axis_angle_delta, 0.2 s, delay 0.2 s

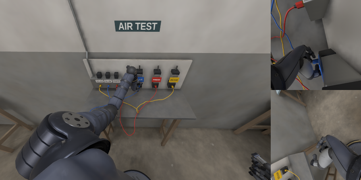R 498 -257 148, 63 74 -25, 27 -51 -82, 13, tips 18 27 107, 18 67 107, 6 43 75, -10 40 66, -21 39 59. L 622 419 79, 72 -31 -62, 51 -37 77, 14, tips 17 -26 107, 17 -67 108, 6 -43 74, -10 -40 66, -21 -39 59. Base. Head 39 42. Camera 115 53 605, 57 47 -67, 63 -77 0

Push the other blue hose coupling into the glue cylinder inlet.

right position: 0.0 0.0 0.0; gripper: 1.4; thumb: 0.0 0.0 0.0; index: 0.0 0.0 0.0; middle: 0.0 0.0 0.0; ring: 0.0 0.0 -0.1; little: 0.0 0.0 0.0
left position: -2.4 -1.5 2.2; rotation: 0.39 -0.59 -0.71 6.2; gripper: 1.3; thumb: 0.0 0.0 0.0; index: -0.1 0.0 0.0; middle: 0.0 0.0 0.1; ring: 0.0 0.0 0.0; little: 0.1 0.0 0.0
base: 0.0 0.0 0.0
head: -0.1 0.0
